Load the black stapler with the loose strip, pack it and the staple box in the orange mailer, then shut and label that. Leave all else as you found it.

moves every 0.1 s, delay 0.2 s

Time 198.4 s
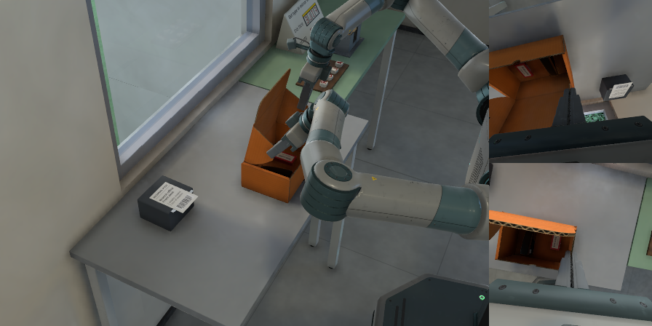C542 R547769611478597512548500588002e622694663 L523773563444577529453499412002e547709460

R511516490508505519500 L511518497512495517500
R511517493509501517500 L509519495510500517500
R511517494510498516500 L507518494508502516500
R509515496509497513500 L505516494506503515500e496528499
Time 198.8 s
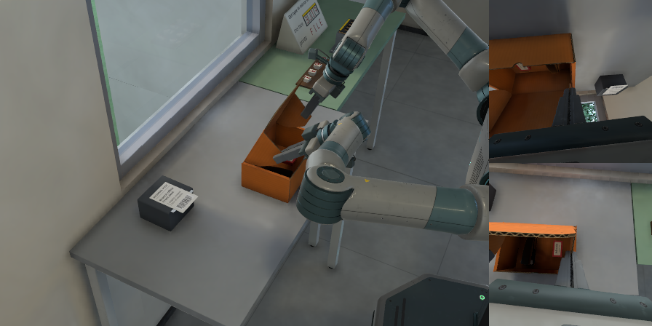C542 R550775608459588522554504584002e622693662 L527779563428561534460503409002e545718463

R508513497508496511500 L504514494505503513500e497525498
R505508498506497507500 L503509496503502509500e498517499
L502505497e499509500
R502501499501500501500
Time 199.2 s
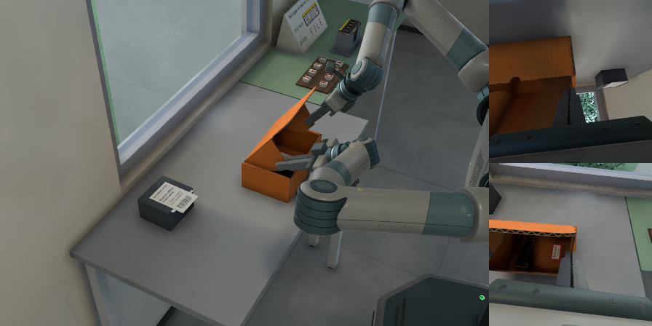C542 R552779608446579528550503587002e620695661 L528783562421547540456502410002e544726463

hold
hold
hold
R501499499500500500518
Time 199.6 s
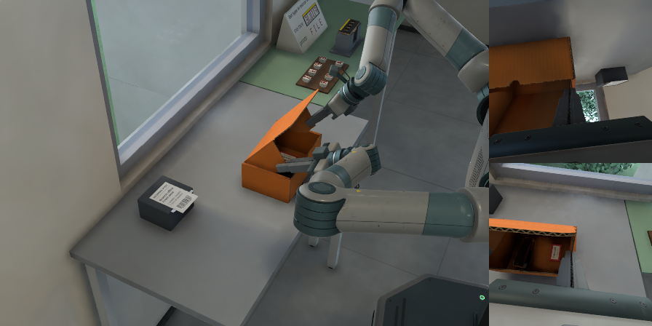C542 R553780608445578529550503587002e619696661 L528784561420545540456502410002e544726463

hold
hold
hold
R502497499
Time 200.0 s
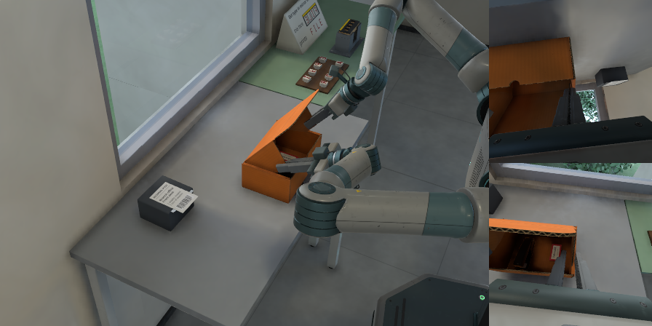C542 R553780607445578529550503587020e619696661 L528784561420545540456502410002e544726463

R506490496499500498500
R512480493498499495500e510484499
R518469487499493492500e517476500
R521461482501485490506e523471500
R523456478504477489500e526470500
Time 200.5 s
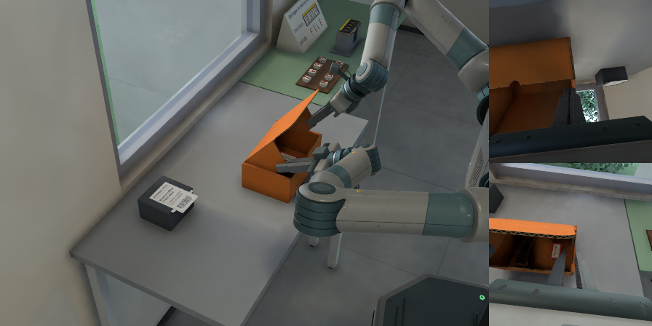C542 R555775606448581527548502588020e622692661 L528784561420545540456502410002e544726463

R522453475506472488511e526470499
R520451473506469487500e523472497
R517449472506468487511 L501500499
R512448473506468487500
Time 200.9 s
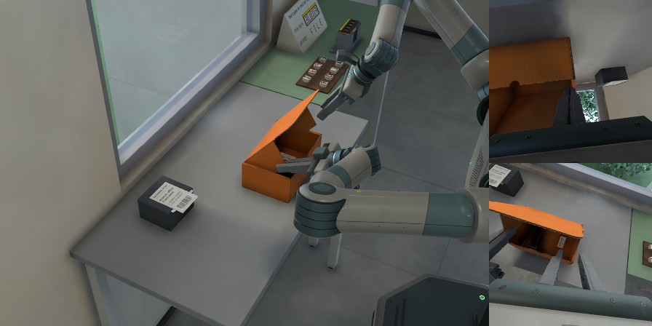C542 R562761599452586518523492597037e630682661 L528784561420545540456502410002e544726463

R505449475506468487510
R493452479507468487500
R481457483507467487507
R468466489507467487500
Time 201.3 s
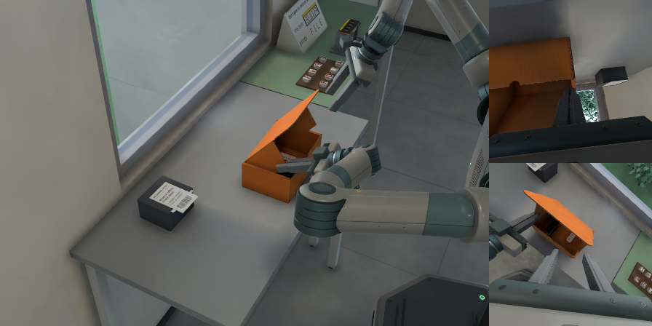C542 R564745591460591509487484598058e633676658 L528784561420545540456502410002e544726463

R459477494506467487500e468506480
R453487498506468487500
R451495500506468487500
R451502502507467488500
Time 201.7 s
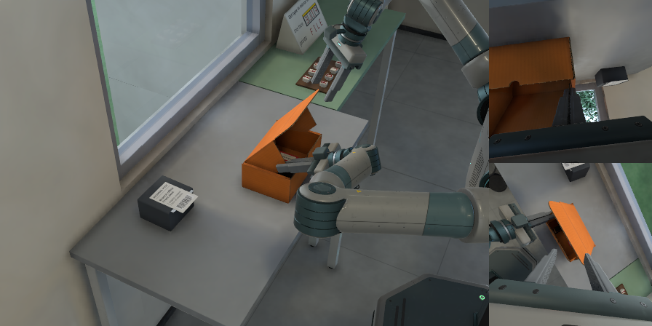C542 R551736589474596503448483584065e625676652 L528784561420545540456502410002e544727463

R452507503507468488500
R458512502506470489500
R466516500506474490500
R484519496504480493500
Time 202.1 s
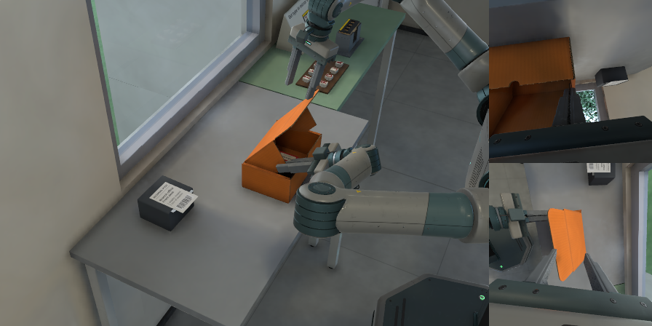C542 R537738589485599503423486563065e611682643 L528784561420545540456502410002e544726463

R501520493503487496500
R515521490
R521522488
R522525488e502505508
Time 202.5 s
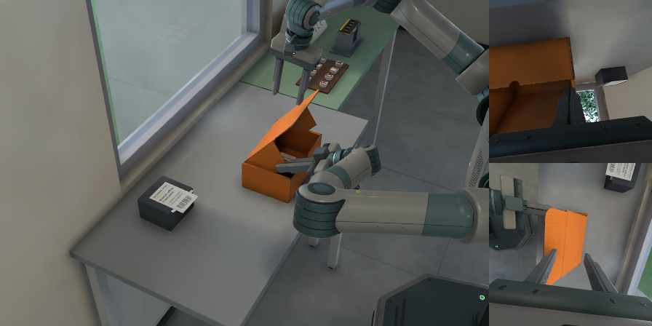C542 R535744588491599504413490548065e605686640 L528784561420545540456502410002e544726463

R519528489
R515532492
R510535494
R503536498
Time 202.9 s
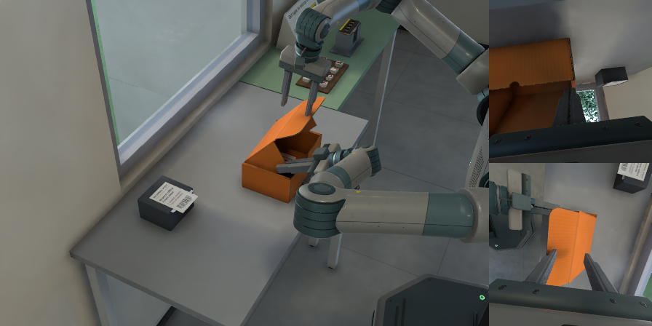C542 R541754584490599505412489547065e606688642 L528784561420545540456502410002e544727463

R497535502
R490533506
R485532508
R482529510
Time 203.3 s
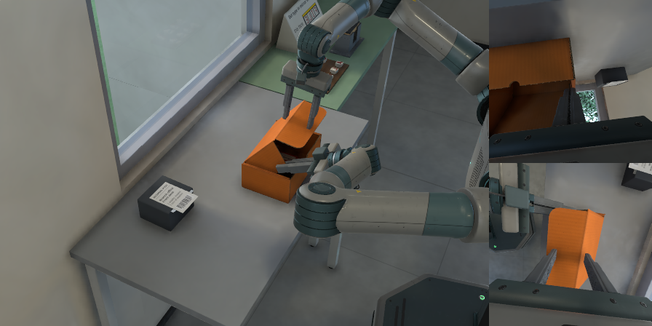C542 R541763584491600504412490547065e604693644 L528784561420545540456502410002e544726463

R483527509
R487520507
hold
R497506502
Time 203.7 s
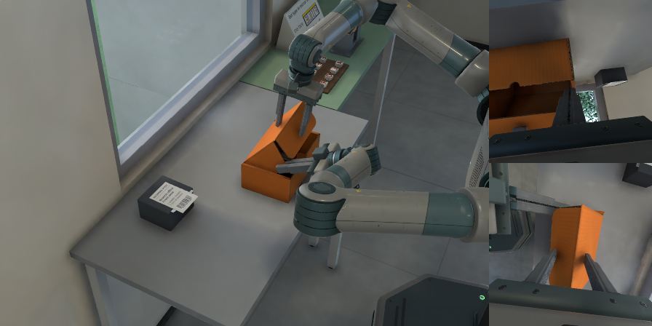C542 R535771587491599504412490547065e602698644 L528784561420546539456501410002e544726464

hold
R500502501
hold
L502498500501501500520
hold
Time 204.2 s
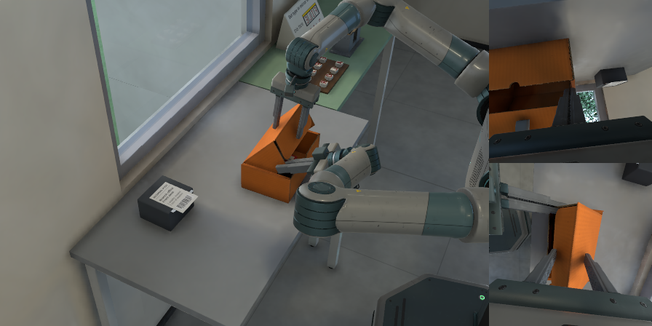C542 R535772587491599504412490547065e601699644 L528784561420546539456501410002e544726464

hold
hold
L502499499
L509495495
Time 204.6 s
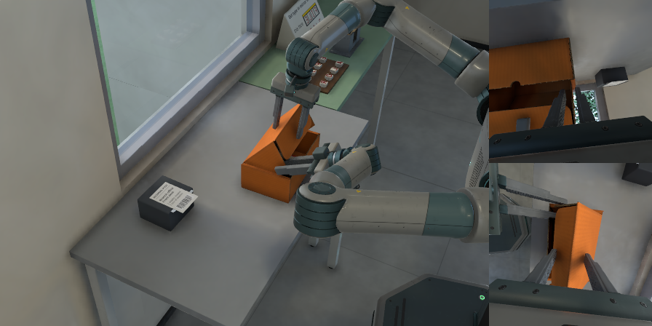C542 R535772587490599504412490547065e601699644 L528784561421546540456502410022e544726463

L517490489
L517487480
R501502501501500501500 L510488473499500501500e502491476
R502505500503498506500e502497501 L497492468496502503500e505488466
